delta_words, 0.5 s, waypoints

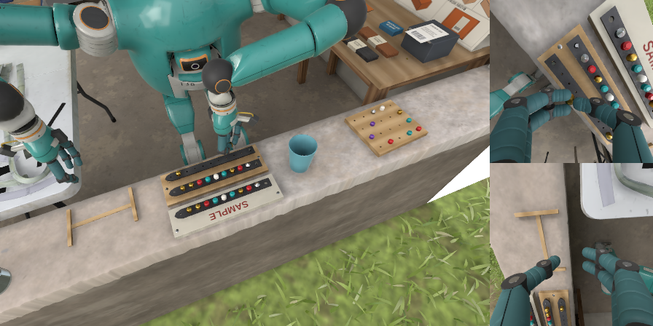R -462 557 380, 1 100 1, -35 -1 94, 33, tips 0 -25 145, 12 24 146, -12 24 147. L -73 600 480, 0 100 1, -30 1 -95, 2, tips 0 11 130, 12 -8 131, -12 -8 131. Base. Camera 679, -4 82 57, 100 5 0

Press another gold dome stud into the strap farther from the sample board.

R right 0 tipaway 0 open 1t500499500i500499500m500500500 L left 90 down 5 near 37 ccw 11 close 1t500498499i500502499m500502498 B500500500
